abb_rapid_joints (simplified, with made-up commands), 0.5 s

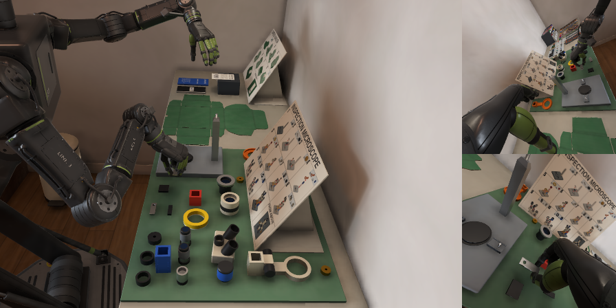R joints 32 20 -58 116 4 -103 70, 425 -67 83, -2 -1 -100, 98 -21 -1, 4, tips 16 32 124, 16 58 125, 7 45 64, -10 41 57, -22 41 52. L joints 76 49 -50 61 109 -88 -61, 567 314 312, 6 -17 -98, -31 93 -18, 96, tips 15 12 123, 21 -106 124, 4 -106 125, -13 -107 122, -28 -104 102. Torso joints 440. Base. Camera 322 -1031 778, 23 81 -54, 97 -24 6
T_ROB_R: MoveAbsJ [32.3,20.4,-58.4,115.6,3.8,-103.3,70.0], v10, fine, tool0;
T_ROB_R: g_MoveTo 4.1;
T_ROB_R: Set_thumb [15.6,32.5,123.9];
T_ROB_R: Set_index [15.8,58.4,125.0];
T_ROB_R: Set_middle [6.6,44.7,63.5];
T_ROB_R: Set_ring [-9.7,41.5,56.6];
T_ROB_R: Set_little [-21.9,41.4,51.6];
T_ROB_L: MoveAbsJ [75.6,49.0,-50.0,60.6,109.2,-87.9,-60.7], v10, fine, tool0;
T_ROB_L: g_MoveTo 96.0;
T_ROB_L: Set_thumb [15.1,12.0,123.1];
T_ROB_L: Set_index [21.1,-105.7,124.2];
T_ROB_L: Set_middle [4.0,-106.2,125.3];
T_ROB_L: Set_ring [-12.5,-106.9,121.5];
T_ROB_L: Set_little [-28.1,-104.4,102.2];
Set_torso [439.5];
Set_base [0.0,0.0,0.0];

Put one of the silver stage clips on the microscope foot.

T_ROB_R: MoveAbsJ [43.2,-2.8,-65.5,89.1,2.5,-102.2,74.9], v300, fine, tool0;
T_ROB_R: g_MoveTo 0.0;
T_ROB_R: Set_thumb [17.2,45.0,120.2];
T_ROB_R: Set_index [18.3,46.2,120.8];
T_ROB_R: Set_middle [6.6,45.0,63.1];
T_ROB_R: Set_ring [-10.2,42.0,56.1];
T_ROB_R: Set_little [-21.8,42.2,50.8];
T_ROB_L: MoveAbsJ [75.6,49.1,-50.0,60.9,109.2,-87.8,-60.5], v10, fine, tool0;
Set_base [0.1,0.0,0.0];
